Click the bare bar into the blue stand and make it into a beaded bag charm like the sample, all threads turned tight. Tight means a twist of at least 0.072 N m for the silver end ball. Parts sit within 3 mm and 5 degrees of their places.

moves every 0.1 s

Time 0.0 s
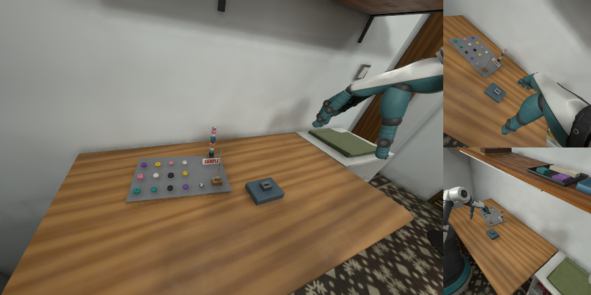C535 R566533313500600500453500588096t515488623i521606624m504606625r487607622l472604602e625535250

R499497499
Rm500498500
Ri498500500m500481499r500489501l500498501
Ri496500500m500456485r500458494l502476507
Ri495500500m502445462r502437467l506446496
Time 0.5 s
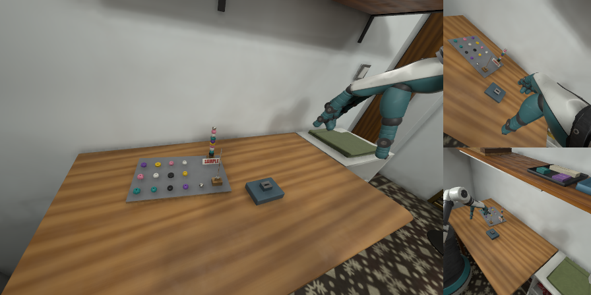C535 R567533313500600500453500588086t515488623i518605624m504573618r487578620l473590608e625535251

Rm502458456r503449447l507439468
Ri498500500m502482469r502476456l505461455
Rr501496479l501489465
Rm500499494l500501483
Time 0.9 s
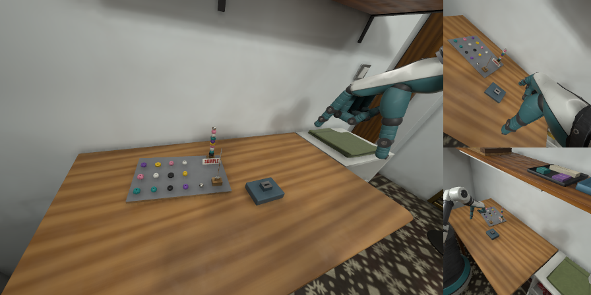C535 R566533313500600500453500588072t515488623i516605624m506544579r490539570l478539564e625535251

Rm500500495r500500498
R499495498r500501496l501500497e501501503
R499490497e501496502
R499482497501500500500r500500498e502489502
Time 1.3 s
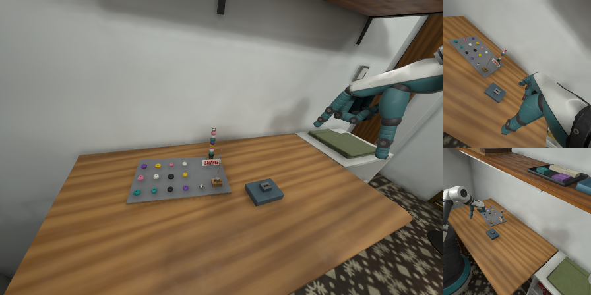C534 R566533314500600500453500588072t515488623i516605624m506544574r490540567l479539560e625535251

R499476497r500500499e503482502
R499472497e503471494
R498468498e500457482
R498467499e499455482
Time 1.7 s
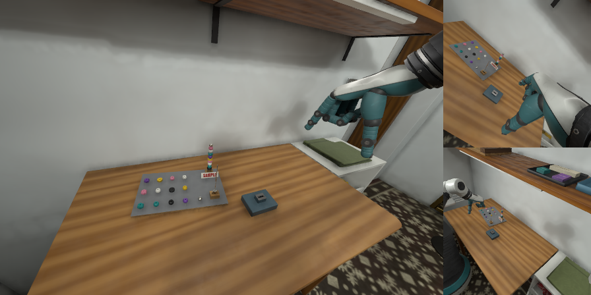C531 R563534320500600500452500588072t515488623i516605624m506544574r490540566l479539560e622533252

R498471499e502469495
R498474500e503475499
R498475501e503477500
R498475500e503476500
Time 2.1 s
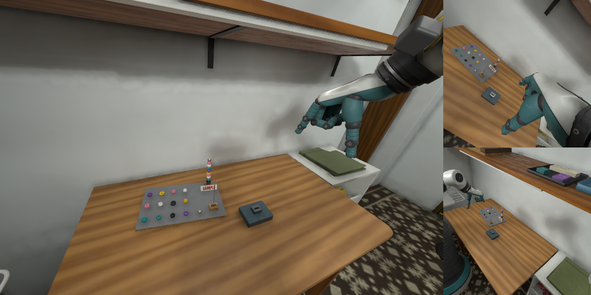C529 R559537326500600500452500588072t515488623i516605624m506544574r490540566l479539560e619531255

R498474499e502474499
R498474500e501472497
R498475500e502475499
R497475500e501474498
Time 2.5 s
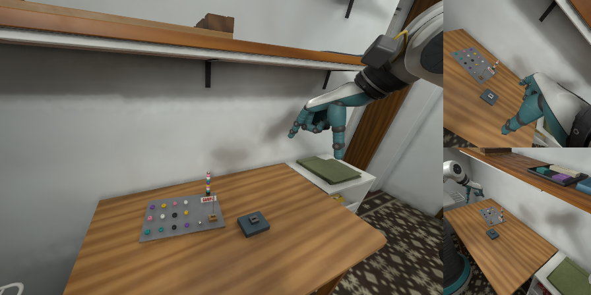C527 R556539331500600500452500588072t515488623i516605624m506544574r490540566l479539560e616529258

R497475501e501474498
R498476501e501474499
R497479501e502479502
R497482501e505486506
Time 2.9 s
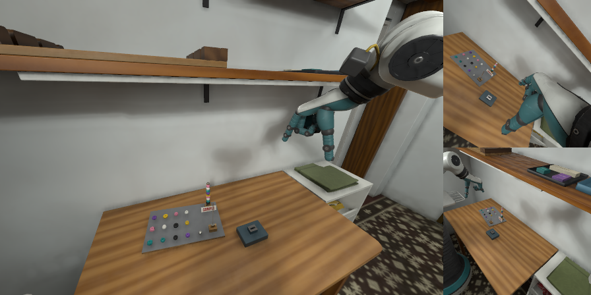C525 R553540336500600500452500588072t515488623i516605624m506544574r490540566l479539560e613527260

R498488501e507496511
R498494501e505502510
Re502503505
R498498501500500500500
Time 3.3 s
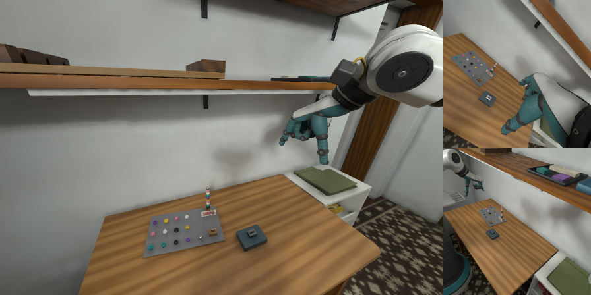C524 R552543337500600500452500588072t515488623i516605624m506544574r490540566l479539560e614529263

R498497500
hold
hold
hold
R498498501
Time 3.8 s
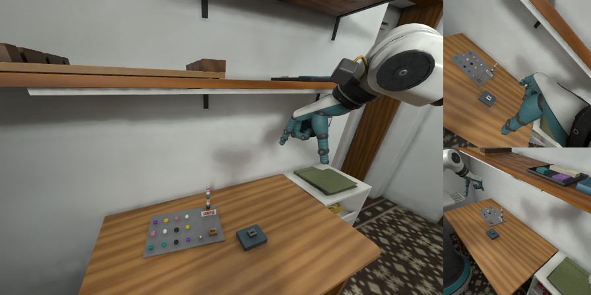C524 R553543337500600500452500588072t515488623i516605624m506544574r490540566l479539560e614529263

R498499504
R498501507
R498502509501499500500
R498504512501499501500
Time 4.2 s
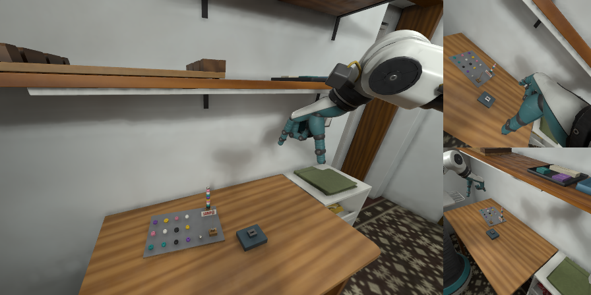C524 R553544340500600501451499587072t515488623i516605624m506544574r490540566l479539560e614530265

R499506515501499501500
R498508517501499501500
R497509519502499501500
R496511521502499501500
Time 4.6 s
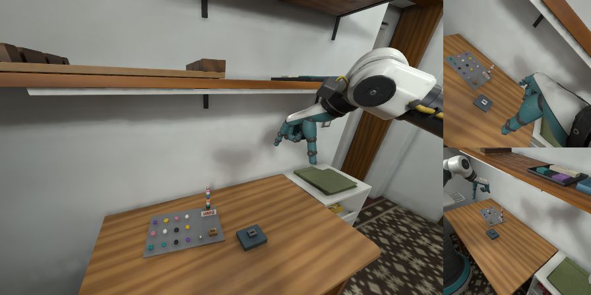C524 R552548348497600503450496586072t515488623i516605624m506544574r490540566l479539560e615538273

R495513522502500502500e499534532
R494515524502500502500e496538533
R492517525502500502500e493539532
R491520526501500502500e491539529
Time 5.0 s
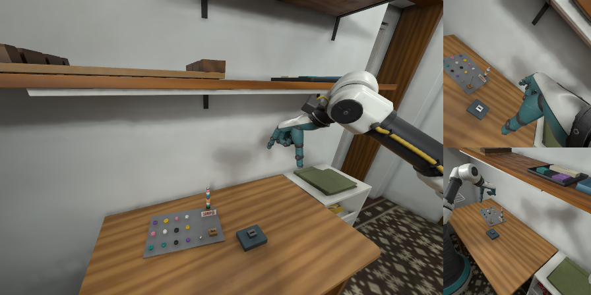C524 R550556358494600505450493586072t515488623i516605624m506544574r490540566l479539560e613552286

R489522526501501503500e488540529
R488524526501501503500e485542528
R486526525501502503500e482543526
R485527523500502503500e479543524
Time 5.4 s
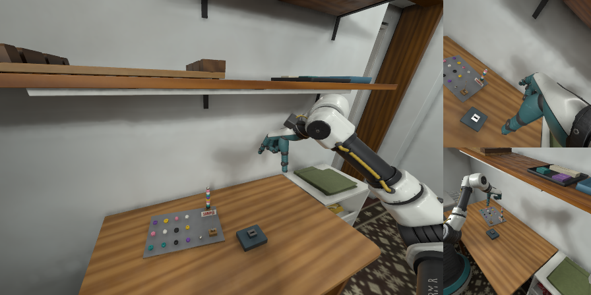C524 R545567368489599506452490587072t515488623i516605624m506544574r490540566l479539560e607569297

R483529522500503503500
R481530520499503503500
R480532518499504503500
R479532515498504504500
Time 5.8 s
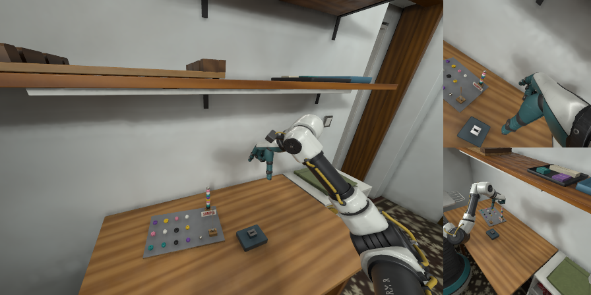C524 R538581376484599504457489590072t515488623i516605624m506544574r490540566l479539560e595588306

R478532512498504503500
R477531509498504503500
R477530507497504503500
R477530504497504502500
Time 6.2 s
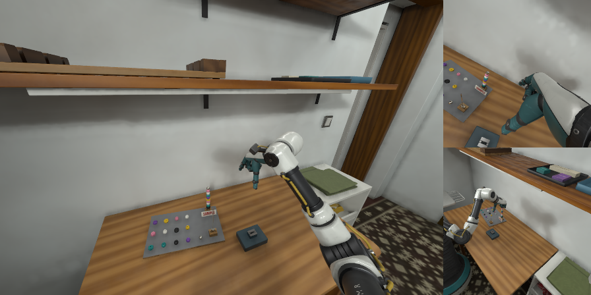C524 R529595380480598501462491592072t515488623i516605624m506544574r490540566l479539560e582603309

R477528502497503502500
R477526500497503502500
R479523499497503502500
R480521497497503501500
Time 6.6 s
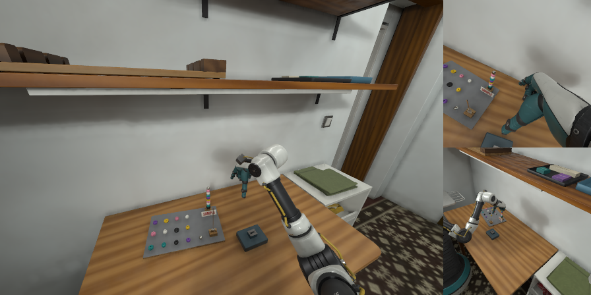C524 R520606381477597497467495594072t515488623i516605624m506544574r490540566l479539560e570614308

R481519496496503501500
R483516496497503501500
R486513496498502501500
R489510496498501500500
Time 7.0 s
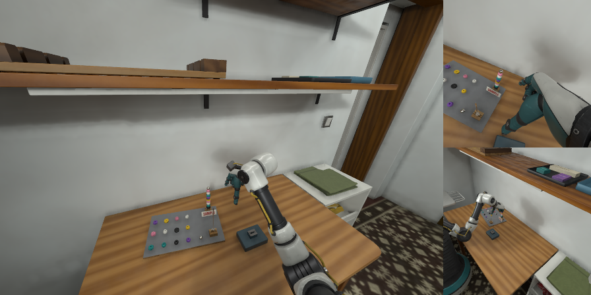C524 R513613379475597494470498595072t515488623i516605624m506544574r490540566l479539560e560621306

R491507496498501500500
R493503497
R496501498
hold
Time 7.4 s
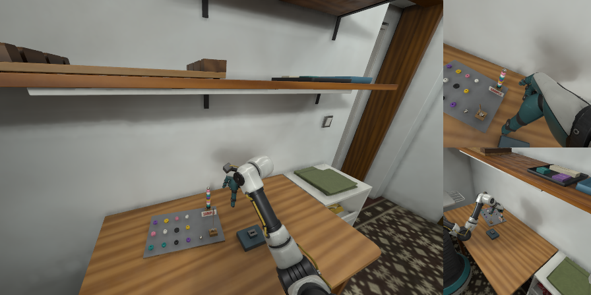C524 R511615379475597492471500596072t515488623i516605624m506544574r490540566l479539560e556623305

hold
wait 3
R499497498
R499496497
R499496497
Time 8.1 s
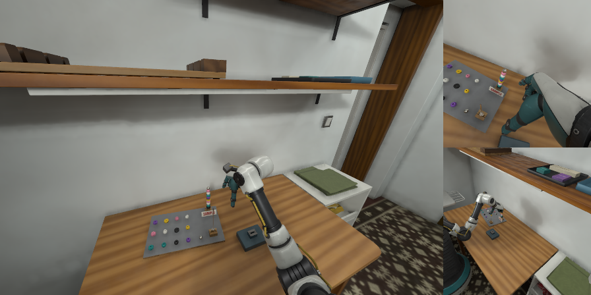C524 R511615378475597493471500596072t515488623i516605624m506544574r490540566l479539560e556623305

hold
hold
hold
B497505498
B490516495
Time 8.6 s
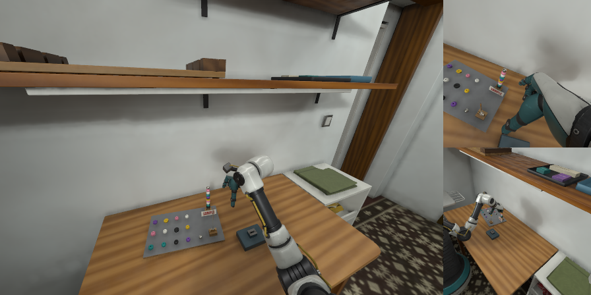C524 R511615378475597492471500596072t515488623i516605624m506544574r490540566l479539560e556623305

B484528491
B479536489
B478538488
B481533490
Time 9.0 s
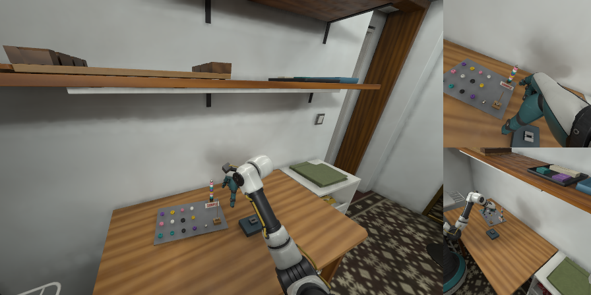C524 R511614378476597493471499596072t515488623i516605624m506544574r490540566l479539560e557623309

B487524492
B494511496
hold
hold
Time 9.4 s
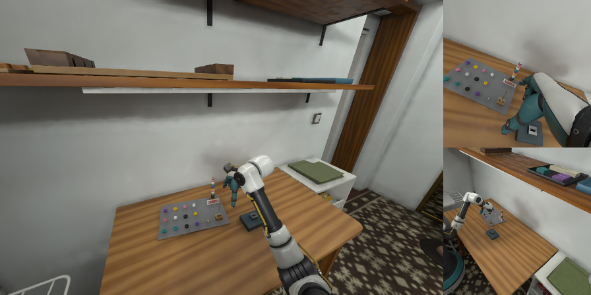C524 R512615379475597493471500596072t515488623i516605624m506544574r490540566l479539560e557622306

hold
hold
hold
hold
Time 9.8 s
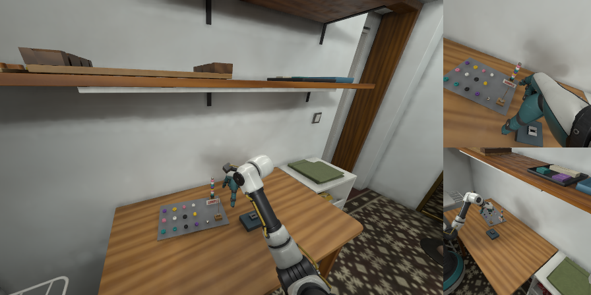C524 R511614378475597493471500596072t515488623i516605624m506544574r490540566l479539560e556623306

hold
hold
R501507504t500510501i500490501
R501516507t500512501i500489501
